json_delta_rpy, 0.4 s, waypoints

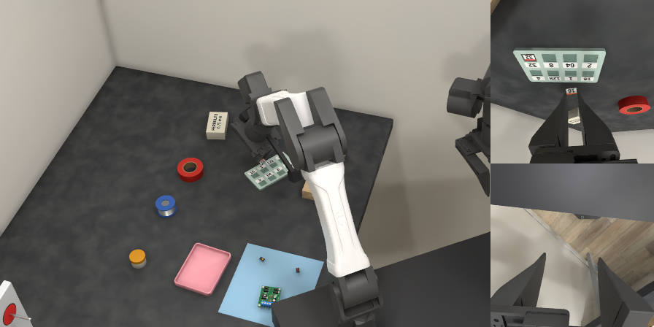R 224 -94 910, -10 -5 -99, -1 100 -5, 75. L 557 317 824, 49 10 -86, -34 94 -8, 15. Camera -657 665 2192, 65 -17 -74, -32 -95 -7

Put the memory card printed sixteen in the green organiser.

{"right": {"position": {"x": 0.0, "y": 0.1, "z": 0.0}, "rotation": {"roll": 0.0, "pitch": 0.0, "yaw": 0.1}}, "left": {"position": {"x": -9.9, "y": 16.5, "z": -20.1}, "rotation": {"roll": 4.3, "pitch": -0.3, "yaw": -4.4}}}
